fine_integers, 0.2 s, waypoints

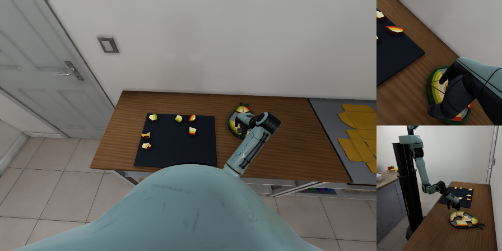R 562 -256 911, -5 -1 -100, 99 16 -5, 42, tips 19 14 149, 19 97 150, 8 52 88, -13 49 78. Base. Camera 101 4 1632, 55 4 -83, 7 -100 0
56192,-25605,91141,-20197,-23620,630,4154,1897,1419,14892,1899,9737,14992,796,5229,8776,-1319,4850,7808,0,0,0

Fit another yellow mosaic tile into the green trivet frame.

52037,-8850,91141,-16245,-26521,415,4142,1986,1417,14892,1898,9714,14991,797,5272,8907,-1322,4811,7967,9,0,3
